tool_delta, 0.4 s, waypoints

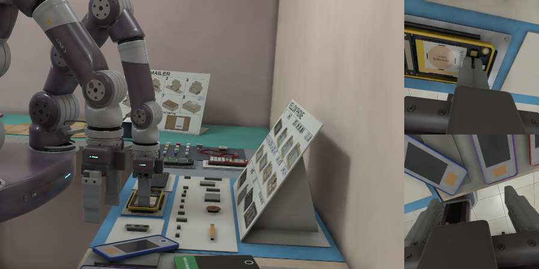R -169 333 964, 0 100 0, -18 0 -98, 94. L -126 433 1314, 0 100 0, -2 0 -100, 3. Base. Camera 455, 1 19 98, 100 -5 0

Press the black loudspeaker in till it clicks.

R501500500500500500500 L503500487500500494520 B500500500
